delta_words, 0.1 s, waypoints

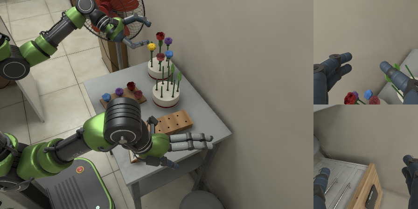R 100 540 272, 87 49 7, 49 -87 4, 126, tips 0 -75 146, 12 74 147, -12 74 147. L -31 486 757, 100 9 0, -7 68 -73, 50, tips 0 34 146, 12 -33 147, -12 -33 147. Base. Camera 1606, 2 77 64, 100 -2 0

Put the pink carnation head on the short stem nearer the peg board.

R right 0i500500500m500500500 L left 2 down 1 tipaway 11 cw 5 tipleft 1 close 1t500500500i500500500m500500500 B499500500
